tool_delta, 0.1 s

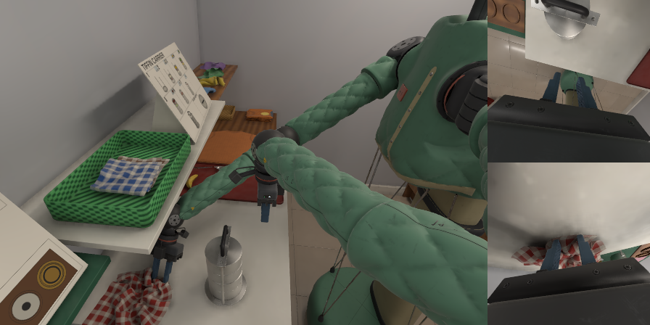R -265 810 536, -17 85 -50, 94 -1 -33, 32. L 69 513 539, 1 100 0, 6 0 100, 32. Base. Camera 827, 1 54 84, 100 -2 0

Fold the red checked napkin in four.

R502500502500500500501 L500500500 B500500500
